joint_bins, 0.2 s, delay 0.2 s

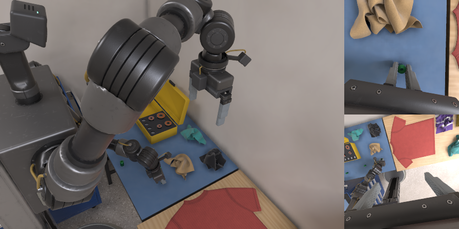R joints 161 22 -137 95 -80 61 140, 446 -281 656, 0 0 -100, 0 -100 0, 110. L joints 19 -1 -53 86 -11 -83 53, 455 -39 24, 33 -7 -94, -21 -98 0, 19. Torso joints 846. Base. Camera 88 -672 1072, 41 64 -65, 85 -52 3

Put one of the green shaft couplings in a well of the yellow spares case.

128 128 128 128 128 128 128 255 123 126 145 148 122 109 117 37 128 128 128 128
